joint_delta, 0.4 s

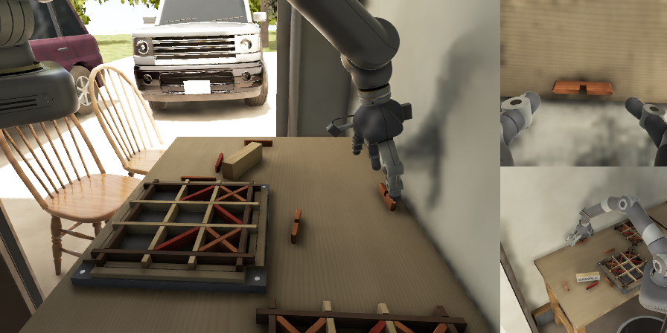R joints 47 65 24 69 -46 44 -76, 683 -426 67, 21 -15 -97, 63 77 1, 106, tips 0 -66 176, 30 125 157, 0 63 178, -30 124 158. Torso joints 880. Base. Camera 92 -755 396, 51 74 -44, 82 -58 -3

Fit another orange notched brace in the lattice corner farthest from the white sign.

R490548494452499496492498t500501500i500499500m500499500r500501499 B500500500
